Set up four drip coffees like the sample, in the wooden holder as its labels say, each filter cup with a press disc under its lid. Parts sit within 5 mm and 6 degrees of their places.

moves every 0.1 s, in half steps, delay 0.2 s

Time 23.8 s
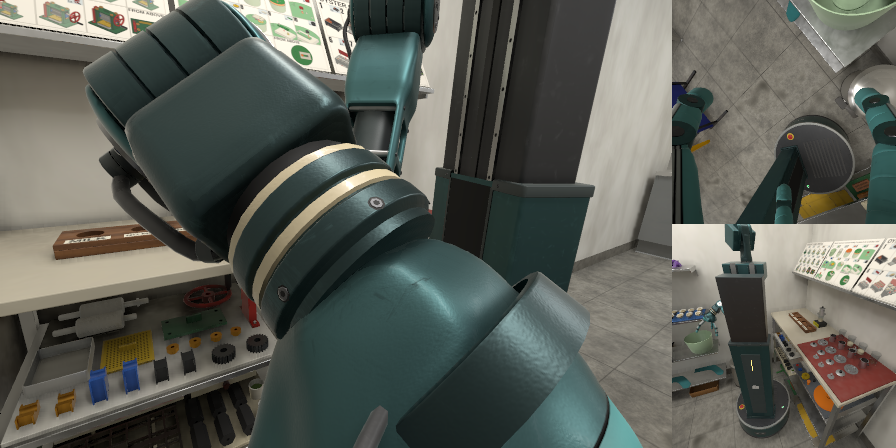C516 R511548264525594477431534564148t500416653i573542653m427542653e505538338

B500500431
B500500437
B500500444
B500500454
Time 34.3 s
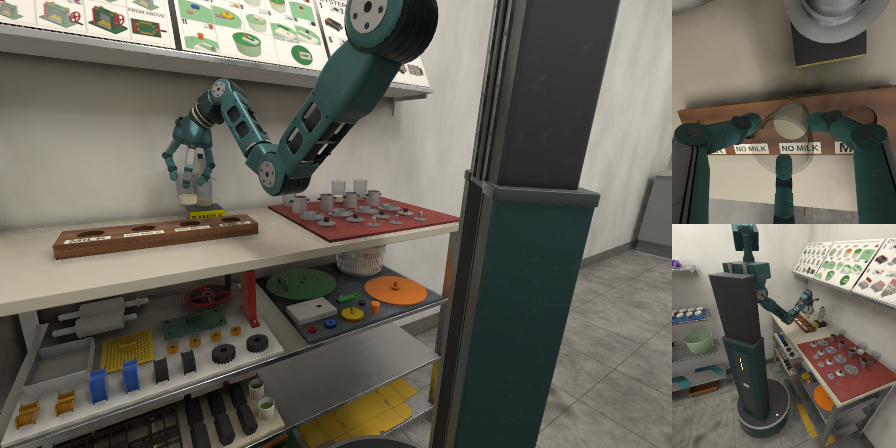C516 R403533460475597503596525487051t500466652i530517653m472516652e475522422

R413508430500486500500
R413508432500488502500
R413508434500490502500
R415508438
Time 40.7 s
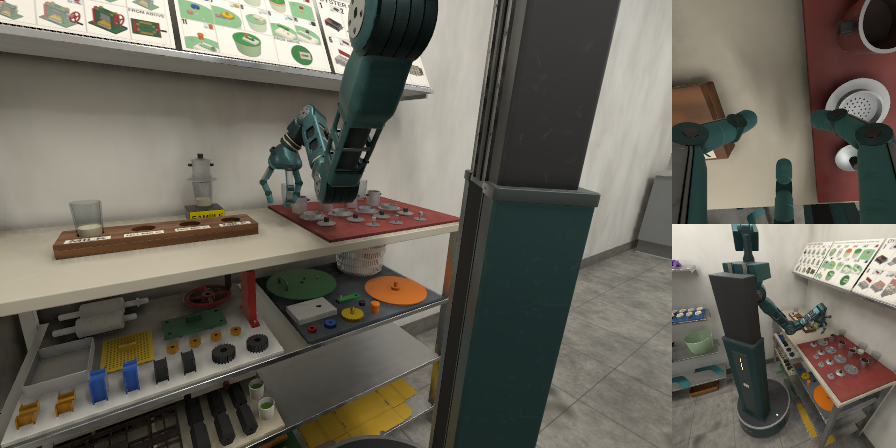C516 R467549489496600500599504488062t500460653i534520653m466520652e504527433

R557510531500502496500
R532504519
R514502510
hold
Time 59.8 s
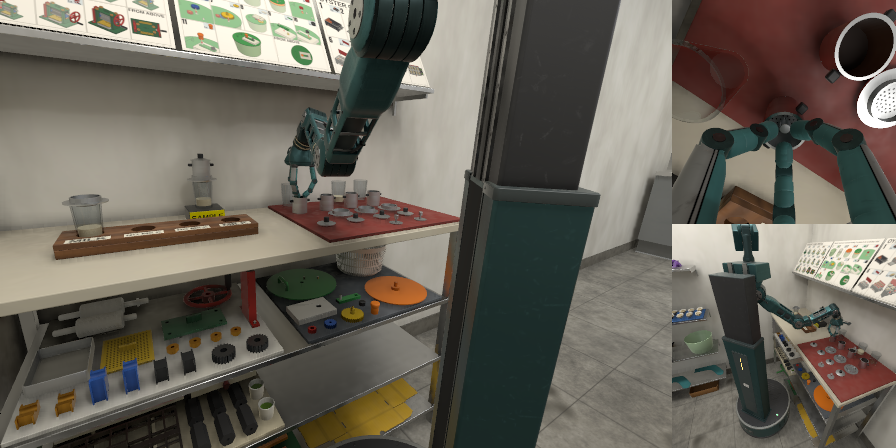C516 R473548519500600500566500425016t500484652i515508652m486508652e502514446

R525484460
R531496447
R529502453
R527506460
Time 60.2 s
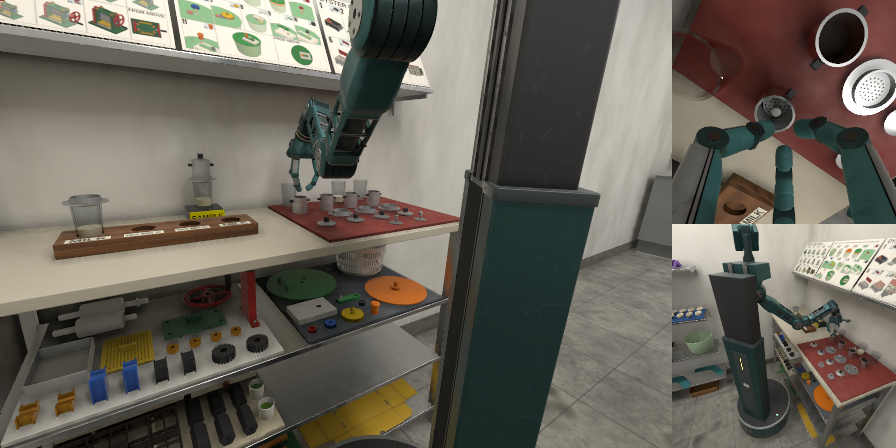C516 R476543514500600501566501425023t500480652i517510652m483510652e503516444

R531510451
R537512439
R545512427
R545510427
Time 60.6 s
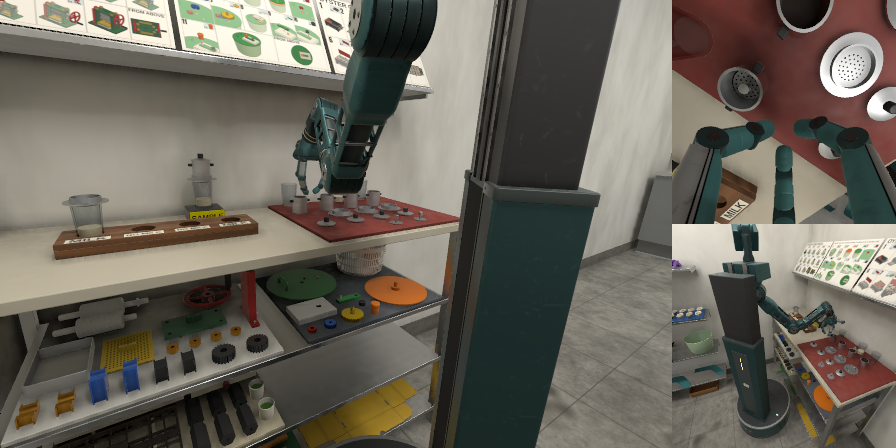C516 R482544504500600501566501425024t500480652i518510652m483510652e507524438

R537508441
R529510455
R525514460
R523518462
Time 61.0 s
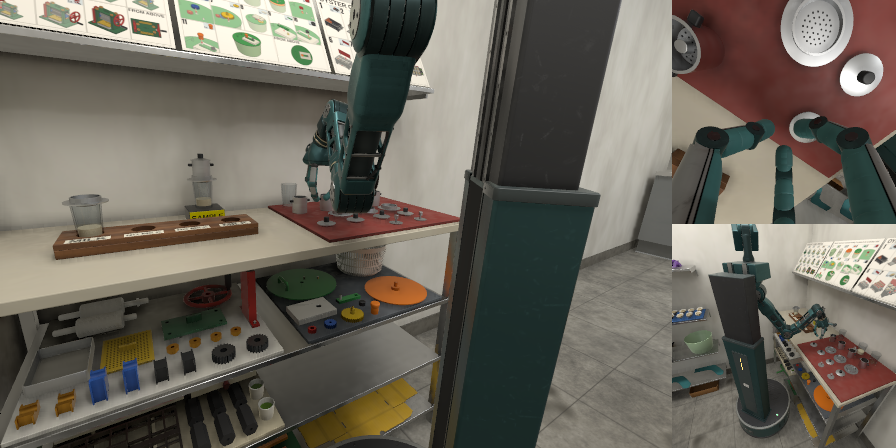C516 R491546489499600501566501425024t500480652i518510652m483510652e512533427

R518522474
R508520486
R502512496
R500504500
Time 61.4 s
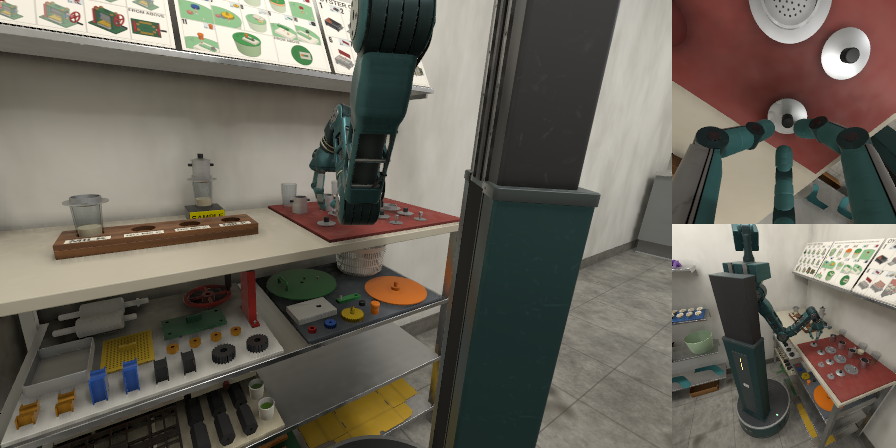C516 R496550482500600500566501425024t500480652i518510652m483510652e515537420

hold
hold
R500512498
R500524498
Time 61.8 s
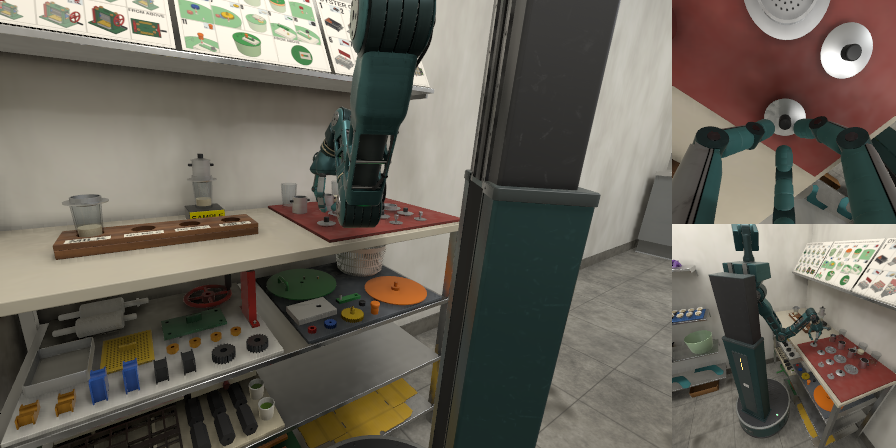C516 R497551481500600500566500425024t500480652i518510652m483510652e515538419

R500530498
R500526500
R500518500
R502510500t500502500i499499500m502499500
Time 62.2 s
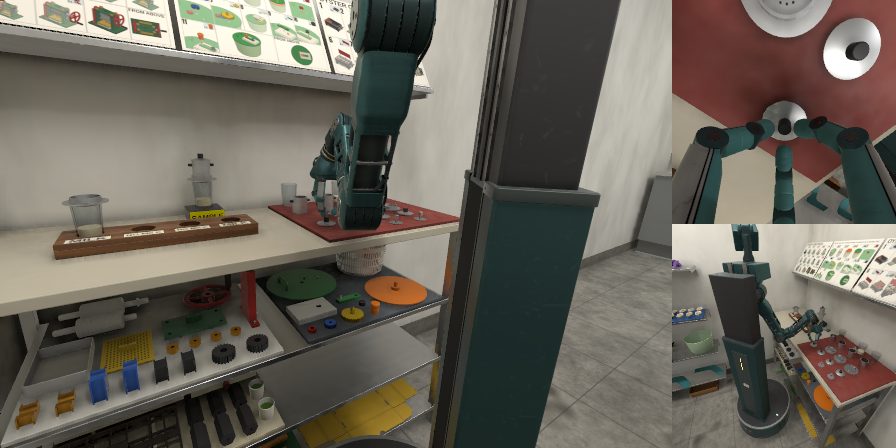C516 R497555481500600500566500425024t500480652i518510652m483510652e515539416

Rt500504500i497498500m504498500
R500502500
Rt500504500i497498500m504498500
Rt500504500i496498500m504498500
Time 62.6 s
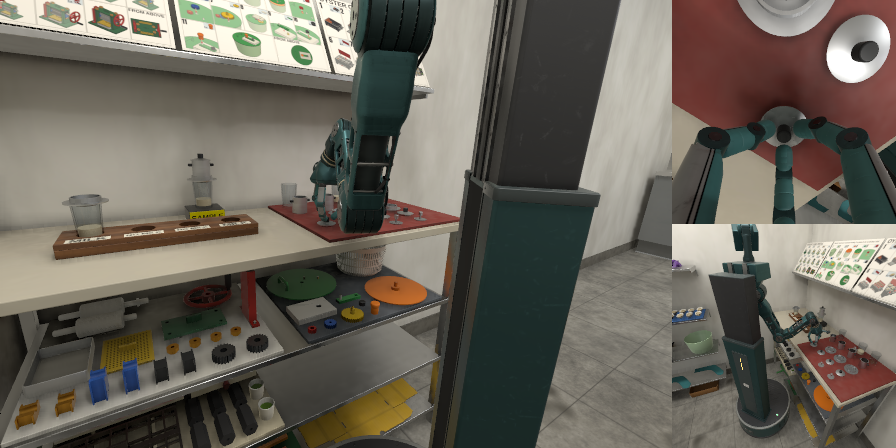C516 R497558481500600500566500425021t500482652i517510652m484509652e515540415

Rt500504500m504498500
Rt500499500i496498500m501500500
Rt500502499i497498498m504498498
R500488500t500506497i492496496m509495495
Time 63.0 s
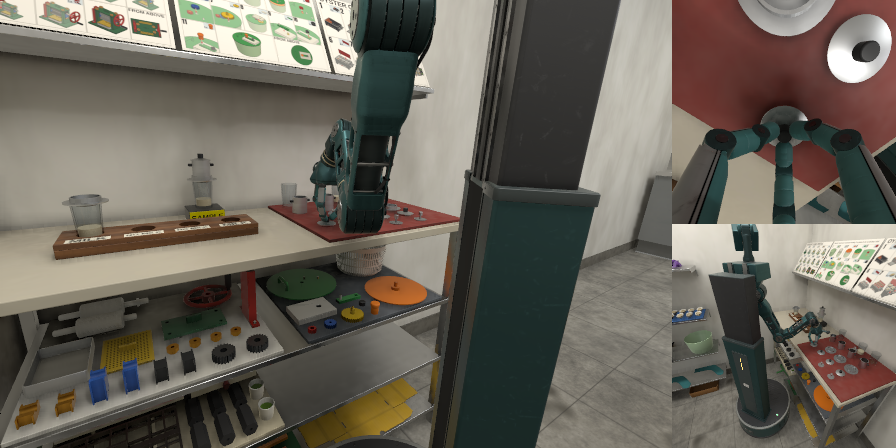C516 R497558481500600500566500425013t500486653i513508653m487507653e515540415

R496474504500496500500t500510496i489494494m512493493
R486464520500488500500t500507497i492495496m509494495
R479462534500482500500
R479470536500482500500
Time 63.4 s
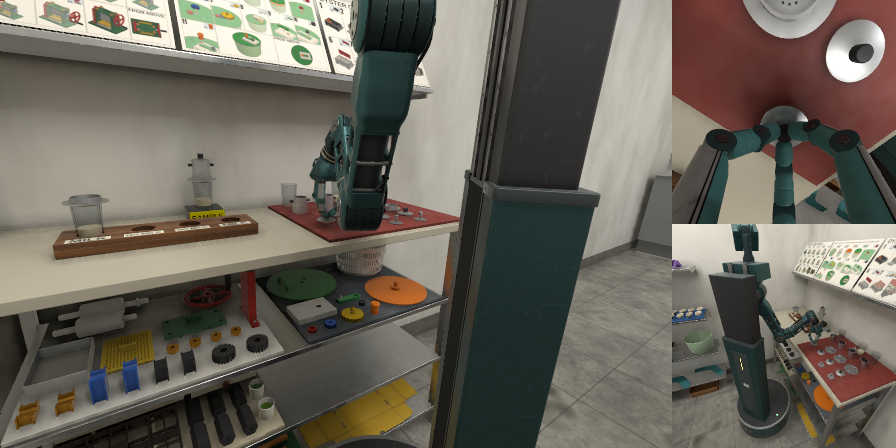C516 R496555482500600500568500426010t500487652i512507652m488507652e515539417

R479478534500482500500i492495495
R475478540500478500500
R467474553500472500500
R461470563500468500500
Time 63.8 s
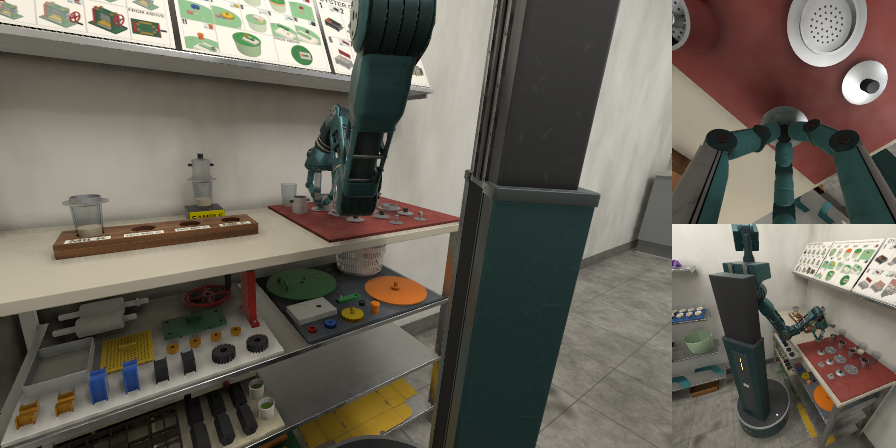C516 R491548490500600500577500437010t500487652i512507652m488507652e513533427

R457466571500464500500
R455466573502462502500t500508496i490494495m511493494
R455466571502462502500t500509495i489493494m512492493
R459472567502466502500t500510495i489493493m513492492
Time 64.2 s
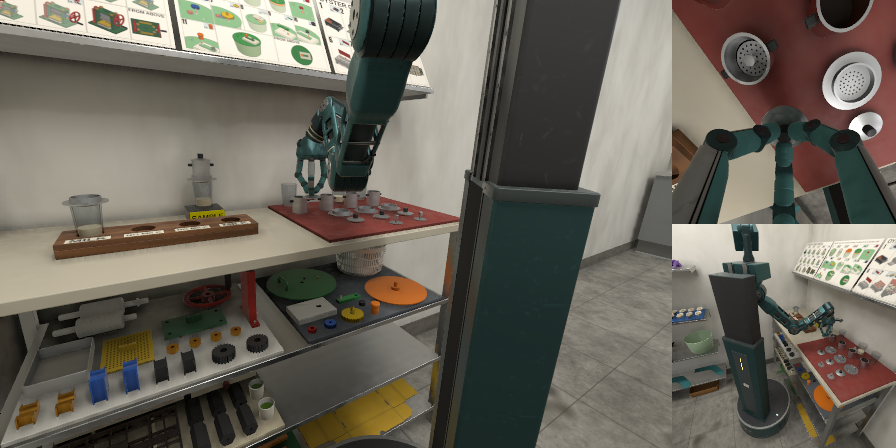C516 R483542504501600499591499458010t500487652i512507652m488507652e509522440

R465480559502470500500
R475496540502478500500
R486508522502488502500
R494510510
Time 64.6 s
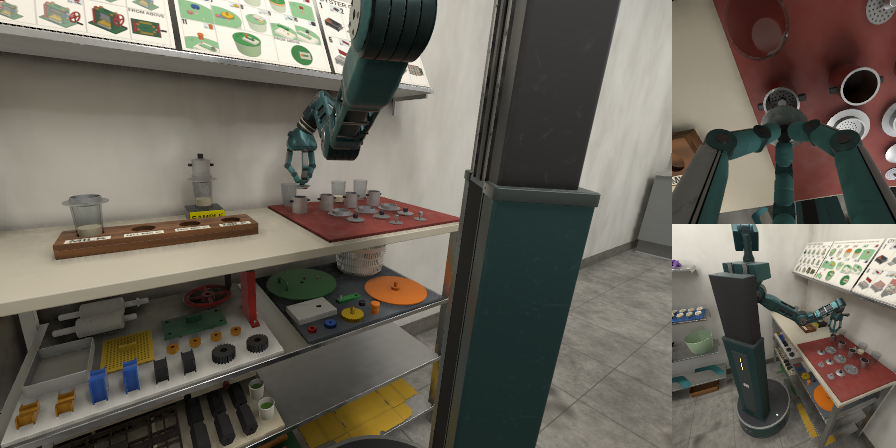C516 R474537517500600500598499482010t500487652i512507651m489507652e505505453

R500504502500498500500
hold
hold
R500512498
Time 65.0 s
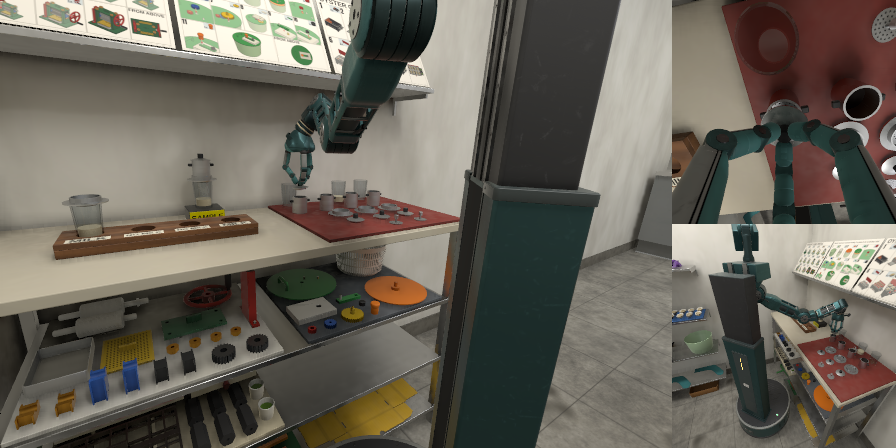C516 R473538519500600500599500486010t500487652i512507651m489507652e504501455

R500524498
R500528498
R500524498
R500520500i489493494m512492493
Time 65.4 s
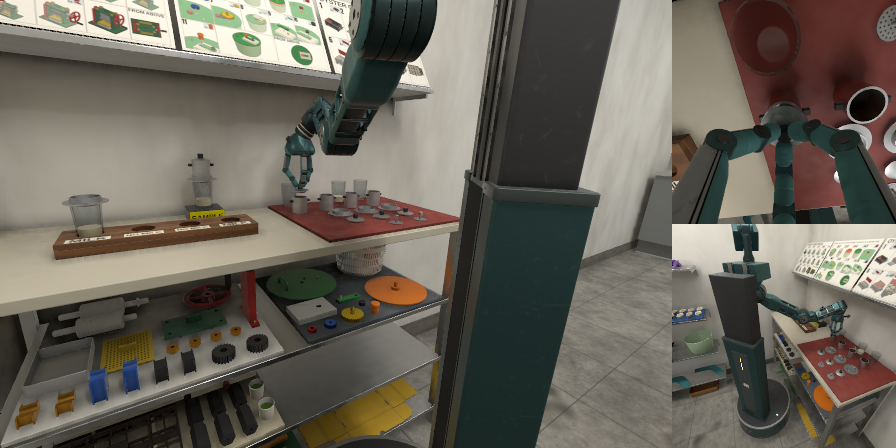C516 R473542519500600500599500485010t500487652i512507651m489507652e504502455

R500514500t500507497i492495496m509494495
R502510500t500502499i497498499m503498499
R502508500t500499500i501500500m499500500
Rt500499500m499501500
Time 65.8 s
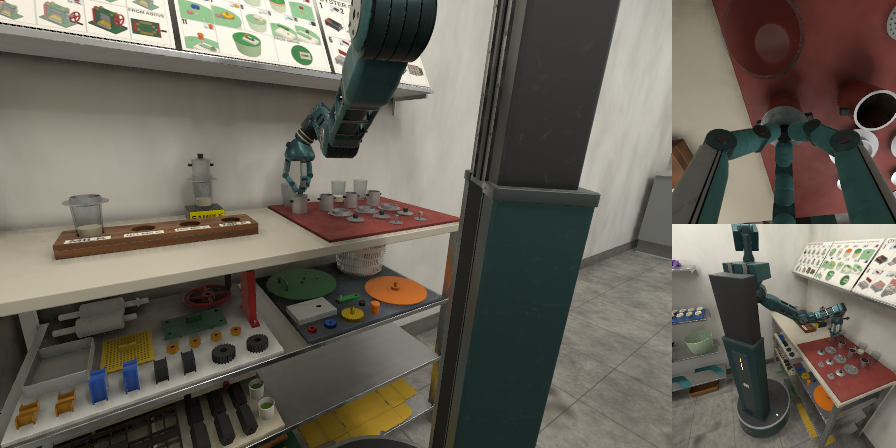C516 R473545519500600500599500485010t500487652i512507652m489507652e504504454

Rt500498499i501501499m499501499
Rt500498500i502501500m498501500
Rt500496500i504502500m496502500
Rm497502500
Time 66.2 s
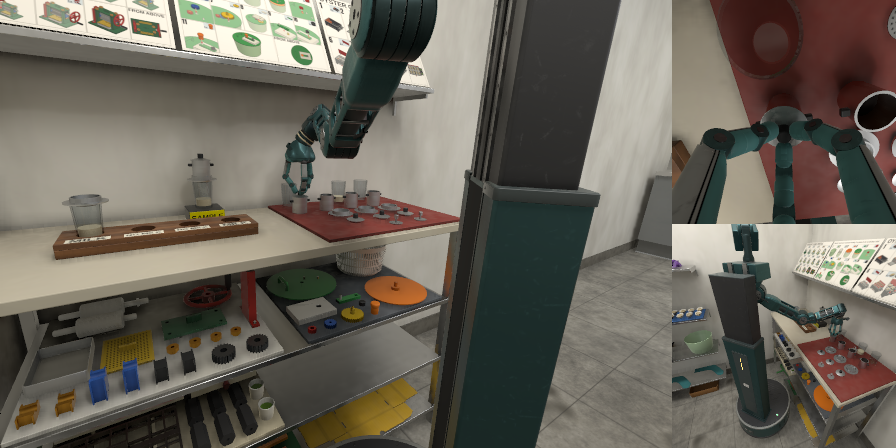C516 R473546519500600500599500485014t500484652i514508652m487508652e504504454

Rt500497500m497502500
R498492498
R498480498t500499500
R500470500t500494500i505503500m495503500
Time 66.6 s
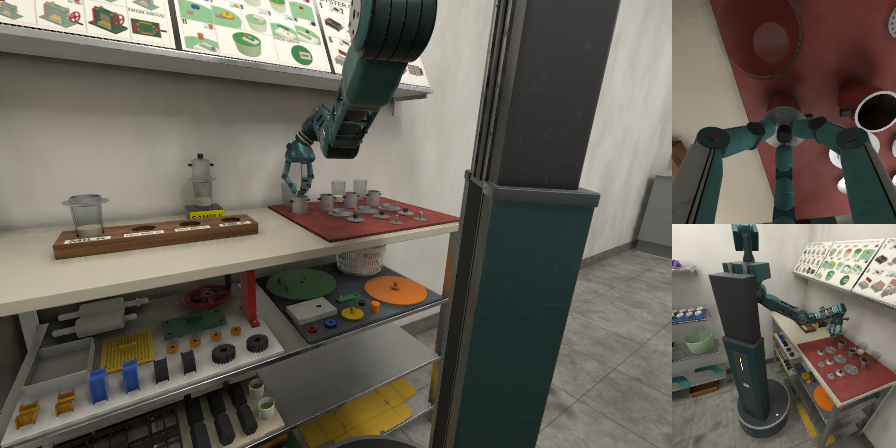C516 R473546519500600500599500485022t500481652i517510652m483510652e504504454

R500468500500496500500t500489500i510506500m490506500
R500476502500490500500t500484501i514508501m486508501
R500492502500482500500t500484501i515509501m485509501
R500506500500480500500t500489500m490506500
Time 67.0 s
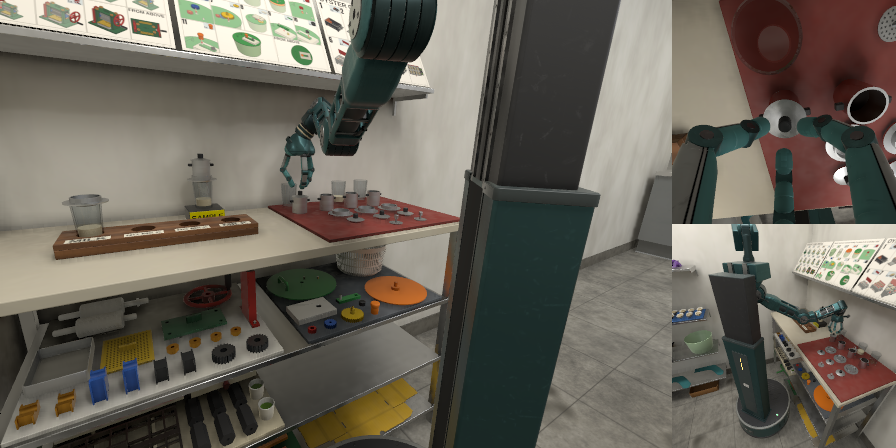C516 R473540519500600500599500488037t500473652i523513652m477513652e504502455

R500508500500484500500
R500504500500490500500
hold
hold
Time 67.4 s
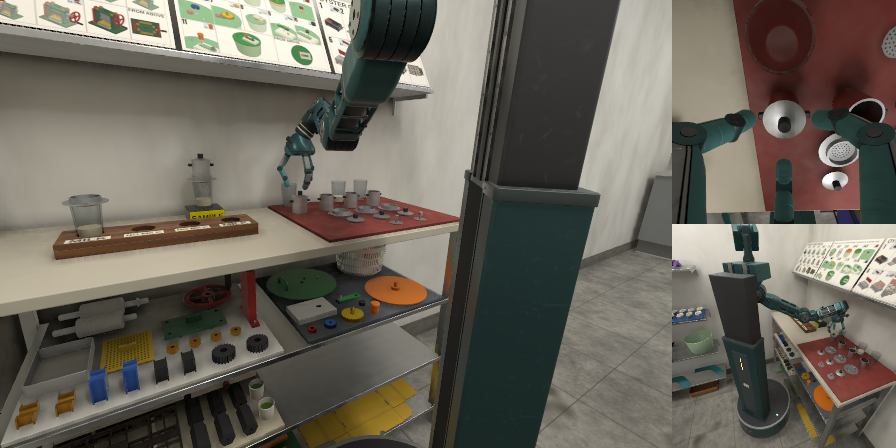C516 R473541519500600500600500500065t500459652i535520653m465520653e504499456

R500520500
R500542500
R500558500
R498558500t500502500i497498500m502499500
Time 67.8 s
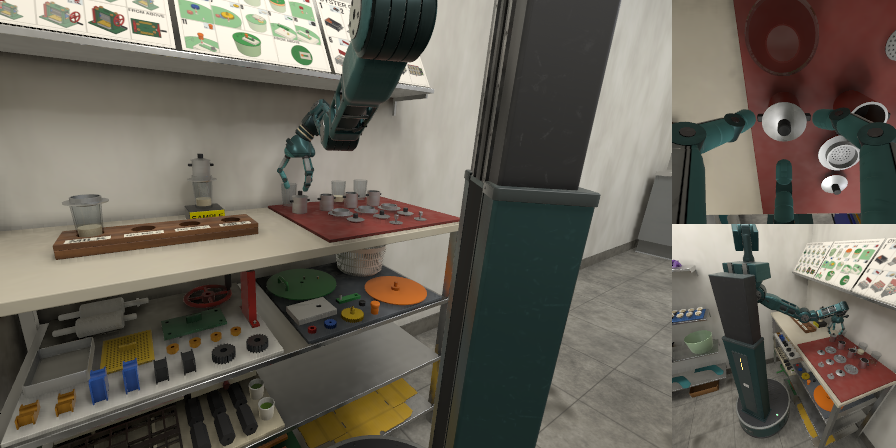C516 R473544519500600500600500501066t500459652i536521653m465520653e504499456

R498544500t500505500i495497500m504497500
R500526500
R500514500t500505500i495497500m504497500
Rt500504500i495497500m504497500
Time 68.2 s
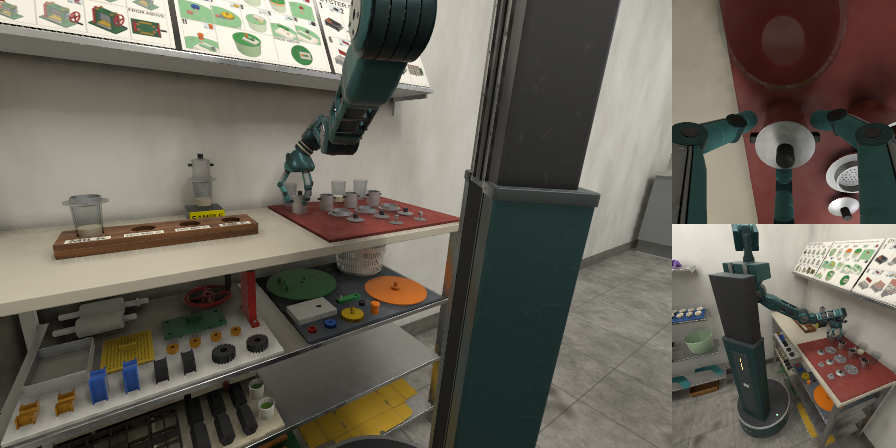C516 R473555519500600500600500501059t500462652i533519653m467519653e504502455

R500504500t500504500i495497500m504497500
Rt500504500i495497500m504497500
Rt500504500i499500500m504497500
Rt500504501m500500499
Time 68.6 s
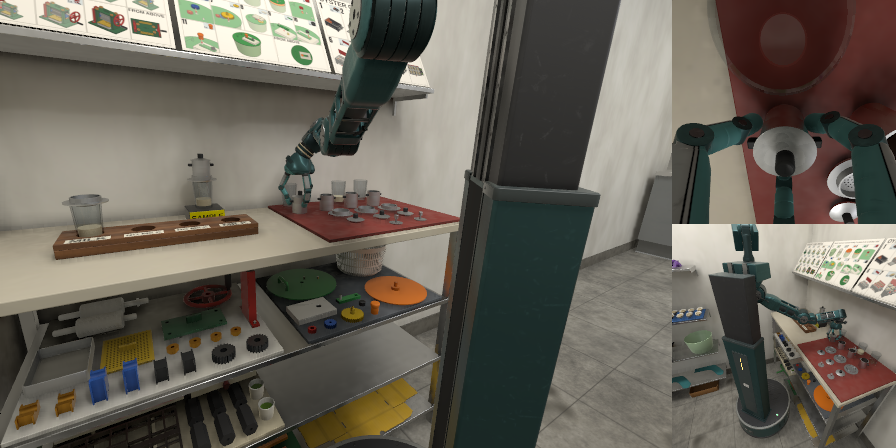C516 R473556519500600500600500501048t500468652i527516653m472516653e504502455

Rt500501500i496498499m503498499
Rt500505498i489494496m509495497
Rt500509496i484491494m515492495
R500488498t500511496i484491494m515491495
R496474492m515492494
R482466474
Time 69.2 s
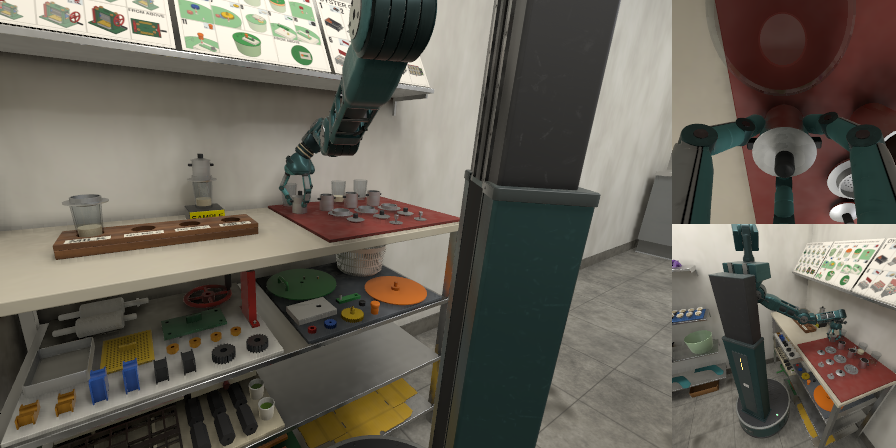C516 R473556519500600500600500501044t500470652i526515652m473516652e504502455

R467466457t500509497
R463474451
R463482453
R461486449
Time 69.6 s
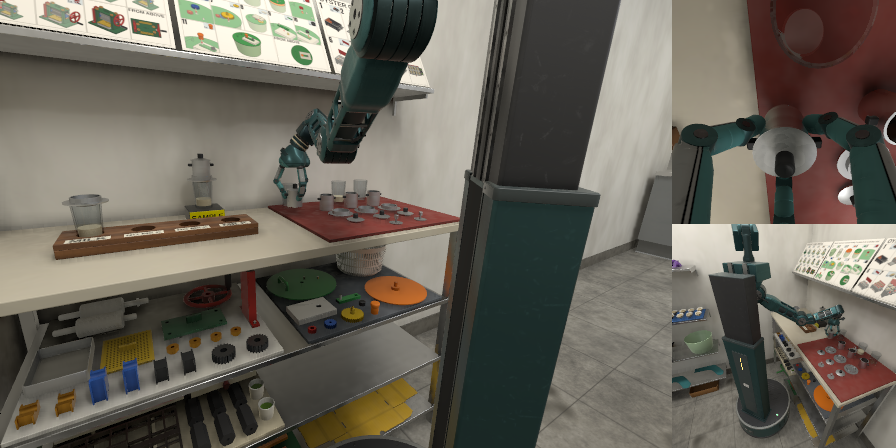C516 R468549513500600500600500501044t500470652i526515652m473516652e502507451

R453484441
R441482429
R431478419
R425478417
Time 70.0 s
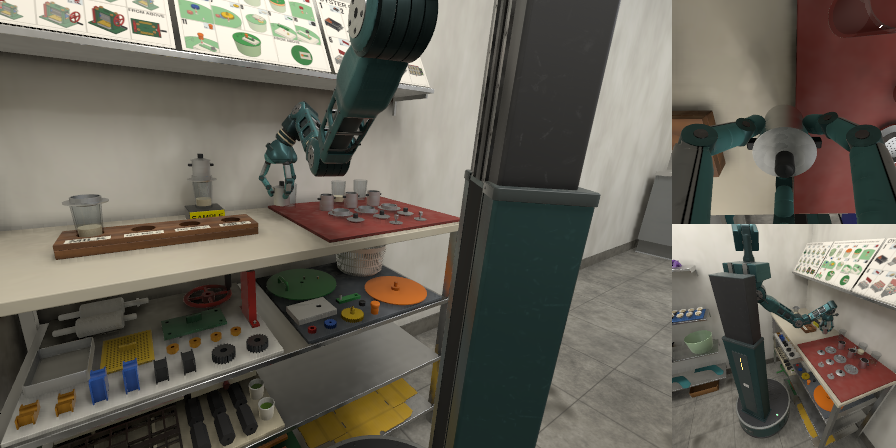C516 R459546501500600500600500501044t500470652i526515652m473516652e498514445

R421476419
R421476423
R419476425
R417478427
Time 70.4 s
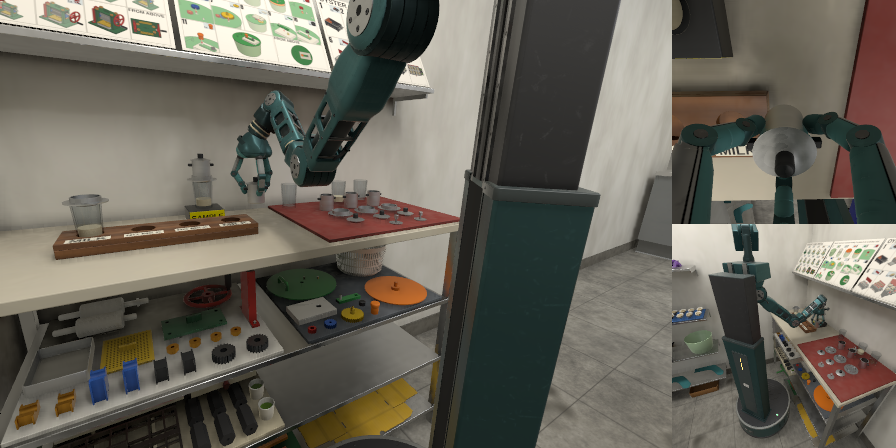C516 R442541483500600501600500501044t500470652i526515652m473516652e489519436

R413476430500498500500
R411476432
R411476434
R409476436
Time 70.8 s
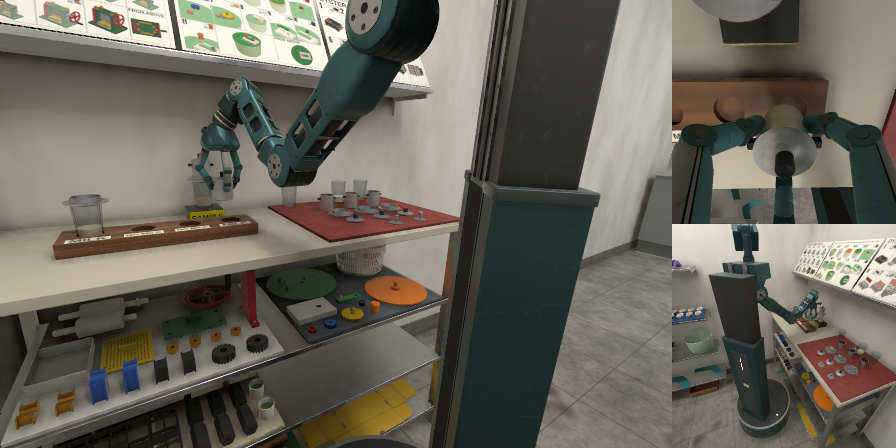C516 R424536467500600500600500502044t500470652i526515652m473516652e478518429

R407476438
R407476440
R407476440500500502500
R407476442
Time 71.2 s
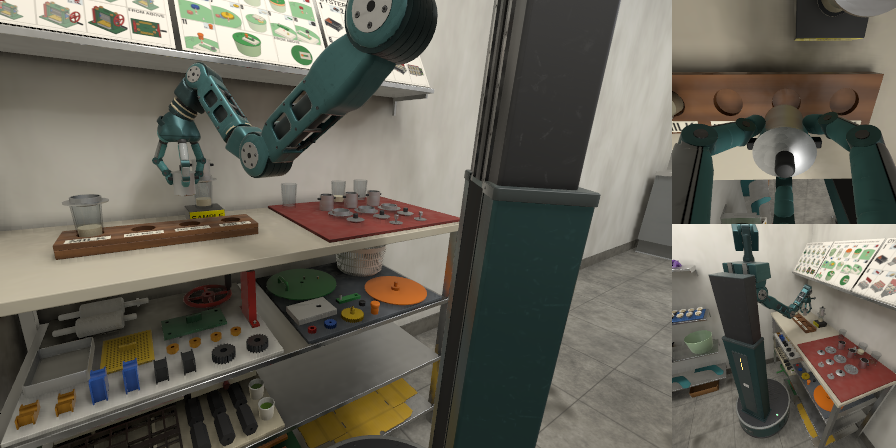C516 R404531454501600500600499502044t500470652i526515652m473516652e466513423

R405476442
R405476442
R407476444t500510496i485492494m515493495
R411480446
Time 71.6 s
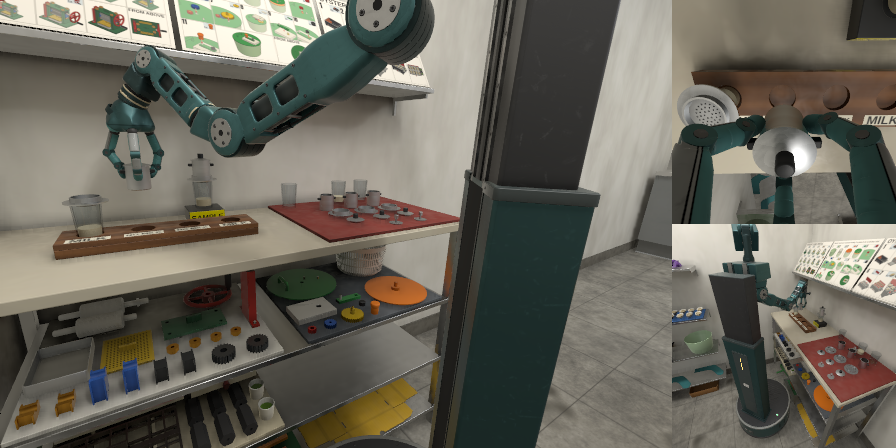C516 R383526441501600500600499502044t500470652i526515652m473516652e453502416

R421488451
R447502467
R472512485
R490510496i485492494m515493495
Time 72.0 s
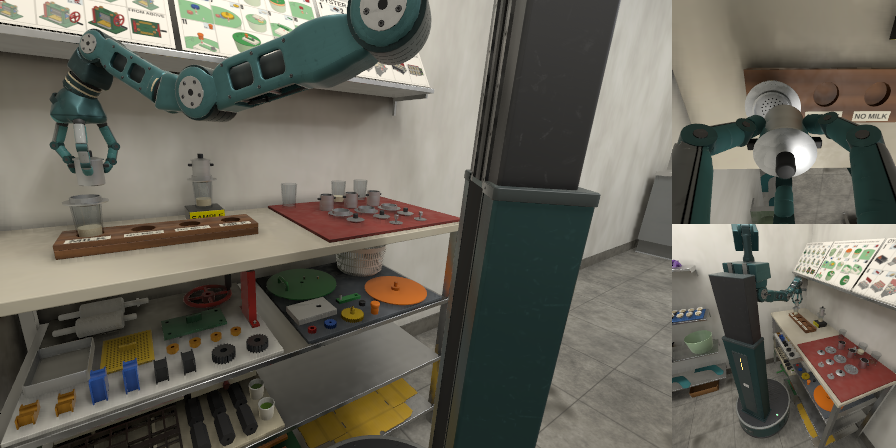C516 R365523429501600500600499502044t500470652i526515652m473516652e443486409

R496502500t500509497i485492494m515493495
Ri484492494m515493495
Ri484492494m515493495
Ri484493494m515493495
